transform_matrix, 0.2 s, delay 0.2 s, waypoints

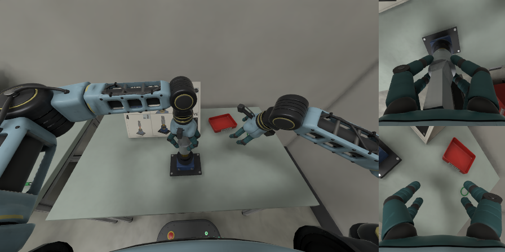R 451 -240 198, 46 9 -88, 67 -69 28, 79, tips 19 -48 131, 19 48 131, -19 48 131, -19 -48 131. L 402 1 199, 0 1 -100, -29 -96 -1, 29, tips 20 23 130, 19 -23 130, -19 -23 130, -19 23 130. Base. Camera 133 -6 607, 65 -3 -76, -5 -100 0
right matrix: 0.580 0.671 0.462 0.451 0.722 -0.686 0.089 -0.240 0.377 0.282 -0.882 0.198; gripper: 0.079; thumb: 0.019 -0.048 0.131; index: 0.019 0.048 0.131; middle: -0.019 0.048 0.131; ring: -0.019 -0.048 0.131
left matrix: 0.957 -0.290 -0.002 0.402 -0.290 -0.957 0.008 0.001 -0.005 -0.007 -1.000 0.199; gripper: 0.029; thumb: 0.020 0.023 0.130; index: 0.019 -0.023 0.130; middle: -0.019 -0.023 0.130; ring: -0.019 0.023 0.130
base: 0.000 0.000 0.000

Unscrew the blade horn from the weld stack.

right matrix: 0.580 0.671 0.463 0.452 0.723 -0.686 0.088 -0.241 0.376 0.283 -0.882 0.198; gripper: 0.080
left matrix: 0.878 -0.478 0.001 0.401 -0.478 -0.878 0.004 0.002 -0.001 -0.004 -1.000 0.200; gripper: 0.041; thumb: 0.019 0.030 0.130; index: 0.019 -0.030 0.130; middle: -0.019 -0.030 0.130; ring: -0.019 0.031 0.131
